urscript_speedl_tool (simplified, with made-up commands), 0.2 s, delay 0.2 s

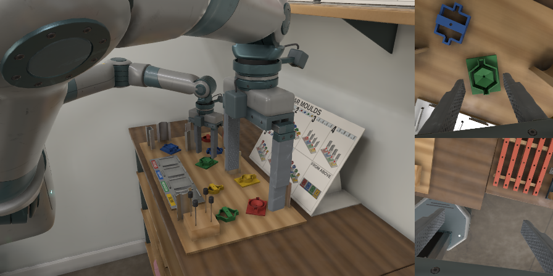R 69 296 489, 0 100 0, 42 0 -91, 128. L -16 577 1166, 0 100 0, 77 0 -64, 64. Base. Camera 638, -1 41 91, 100 2 0

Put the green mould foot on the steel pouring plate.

right: speedl(in_tool([0.000, 0.000, 0.000, 0.00, 0.00, 0.00]), a=5)
right: rq_move(0)
left: speedl(in_tool([0.002, 0.001, 0.085, 0.00, 0.00, 0.00]), a=5)
left: rq_move(127)
set_base([0.000, 0.000, 0.00])
